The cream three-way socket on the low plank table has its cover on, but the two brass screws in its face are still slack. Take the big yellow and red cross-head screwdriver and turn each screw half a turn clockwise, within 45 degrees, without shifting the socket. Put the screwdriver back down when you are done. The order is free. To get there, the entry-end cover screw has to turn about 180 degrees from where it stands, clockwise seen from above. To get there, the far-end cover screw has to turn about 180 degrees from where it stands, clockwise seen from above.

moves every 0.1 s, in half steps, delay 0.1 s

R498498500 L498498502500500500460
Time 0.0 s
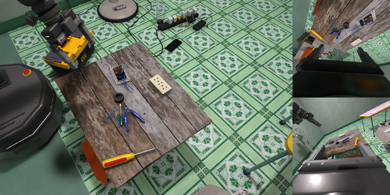C558 R403632263574507566561534428110e308628277 L445613363541590485532501595110e431565443

L504504491496500499460
L513516475489500496460
L525530456483496496500
L534540439476492495500
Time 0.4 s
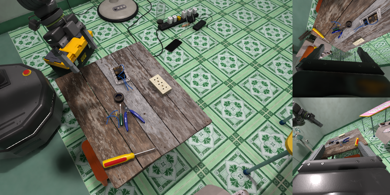C558 R403632263574507566561534428110e308628277 L448616359542589480532506594106e432574442

L537548426476486493463
L537550420480480492500
L539554416482476494500
L540558411486470493500
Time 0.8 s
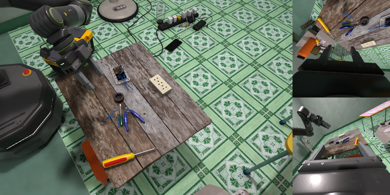C558 R403632263574507566561534428110e308628277 L456627342548583471521521595062e428613425

L537560408492464493500
L532562407501462494500
L529564410508460492500
L525568410518460488500
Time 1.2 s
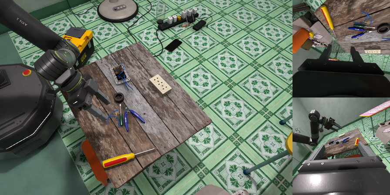C558 R403632263574507566561534428110e308628277 L465641321557581483496524597062e413637391

L520570414523464483500
L514568423524470478500
L510566434525476474500
L506562443523486474500
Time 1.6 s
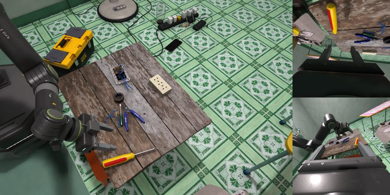C558 R403632263574507566561534428110e308628277 L469657303567573512473509596062e398639360

L504556454519494475500
L501544469514500480500
L500530480509504486500
L502514491
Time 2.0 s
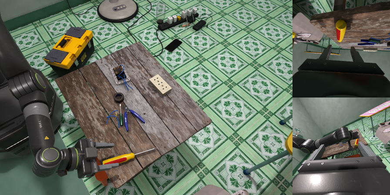C558 R402632263574507566561534428110e308628277 L469669294577559524470500595062e392633346

hold
L500498502
hold
hold
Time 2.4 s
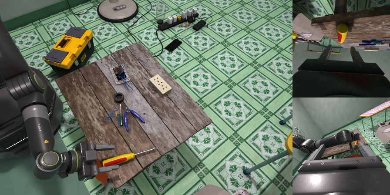C558 R402632263574507566561534428110e308628277 L469670293578558524471500596062e391632344

hold
hold
L500496502
hold
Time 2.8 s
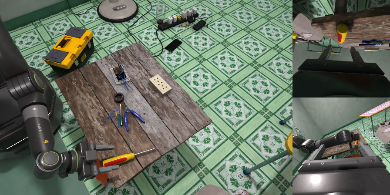C558 R402632263574507566561534428110e308628277 L469670293578558524471500596062e391632344

L498496502
hold
hold
L505510503
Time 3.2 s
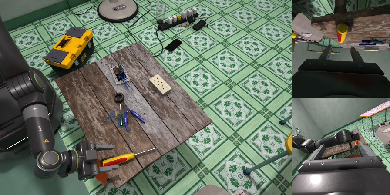C558 R403632263574507566561534428110e308628277 L470670294578558524471500596062e391633345

L511522504
L515530505
L517534504
L518532506
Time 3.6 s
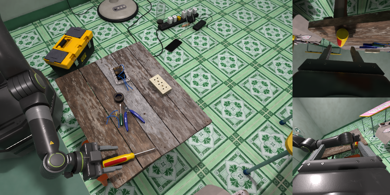C558 R403632263574507566561534428110e308628277 L472676294578558524470500596062e393631344

L513524505
L507516503
L503510503500500500500
L502502502
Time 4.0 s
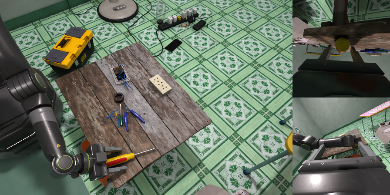C558 R403632263574507566561534428110e308628277 L475681295578557524470500596062e396628342

hold
hold
L497498503500500500460
L497498503500500500460
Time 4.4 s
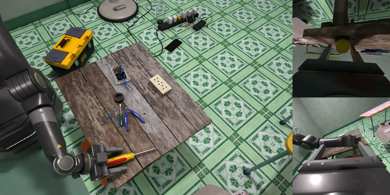C558 R402632263574507566561534428110e308628277 L476682295578557524470500595062e396627341

L498498502500500500460
hold
L498496502500500500460
L498496502500500500468
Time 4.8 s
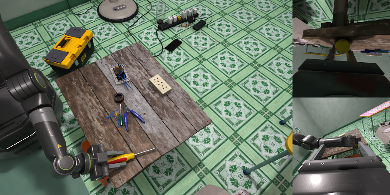C558 R402632263574507566561534428110e308628277 L476682295578557524470500595028e396627341

hold
hold
hold
hold
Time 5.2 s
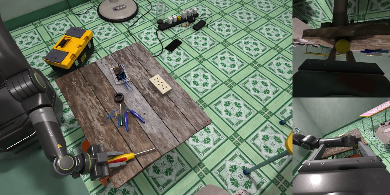C558 R403632263574507566561534428110e308628277 L476682295578558524470500595027e396627341

hold
hold
hold
hold
